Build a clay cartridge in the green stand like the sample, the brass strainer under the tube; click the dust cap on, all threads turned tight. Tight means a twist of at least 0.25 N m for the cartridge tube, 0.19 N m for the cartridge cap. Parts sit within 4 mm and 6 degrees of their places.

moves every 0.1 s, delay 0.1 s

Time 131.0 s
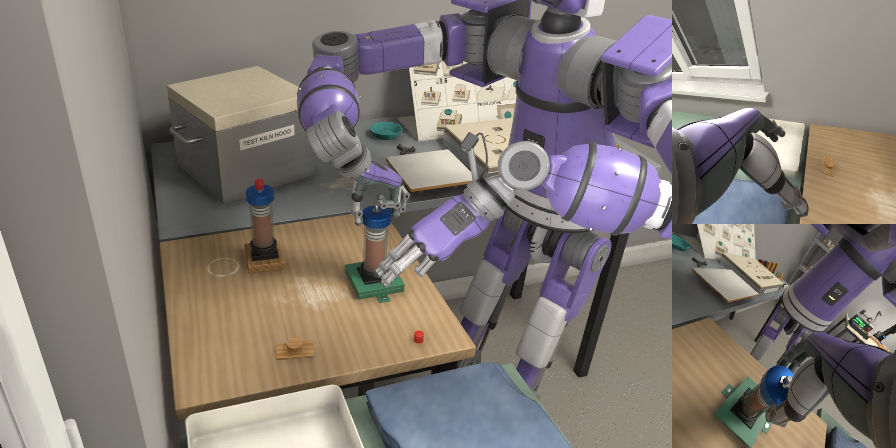C533 R518666513501600500589499545062t515508625i524585625m506585626r490540566e498607570 L524645444464587534569501572096t515509624i523397625m506397625r490460566e632615428

Rt500505500i500495500m501495500
R500500500500501501500i500495500m500495500
Rt500504500i500495500m500495500
R500500500500502500500t500499500i500499500m500499500
Rt500505500i500498500m500497499
R500501500500502500500t501511499i499495500m500495499r500500497
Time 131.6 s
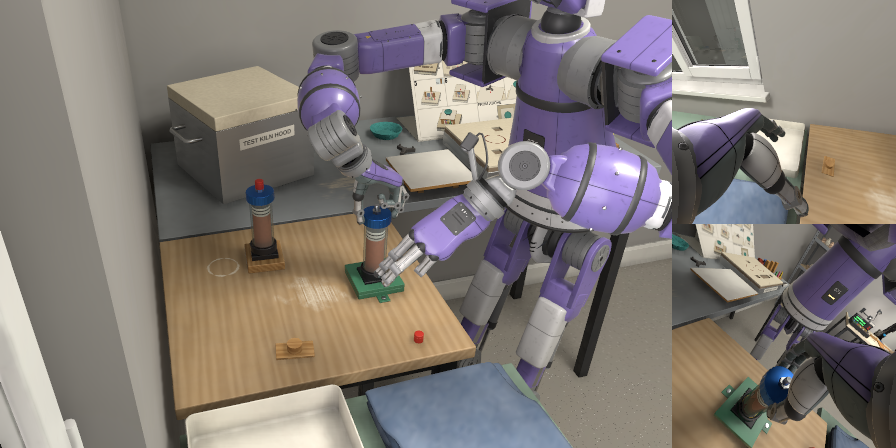C533 R518666513500600500590500543055t515511625i524581625m507580626r490540566e497606570 L524645444464587534569501572096t515509624i523397625m506397625r490460566e632615428

R500500500500504500500t501515498i499493499m500493498
R501500500500508500500r500500497
R501500500500519500500t501515498i499492499m499491498r500500497e498498515
R500500500500531500500
R500500500500543500500m500492499r500500497
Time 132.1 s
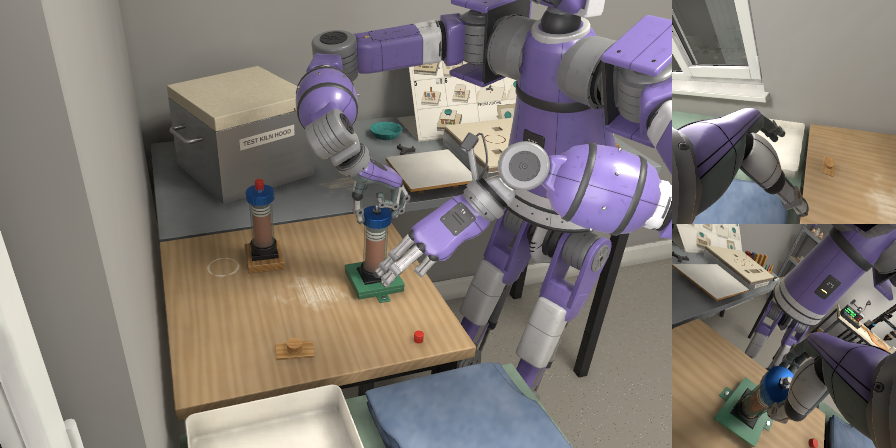C533 R518666513500600501597500525052t515513624i524579625m506579625r490540561e497606576 L524645444464587534569501572096t515509624i523397625m506397625r490460566e632615429

R500501500499551500500m500493499r500501497e499499546
R500500500499554500500
R500500500500555500500
R499501500500553499500t502516498r500501498e506492543
R499501500499551500500
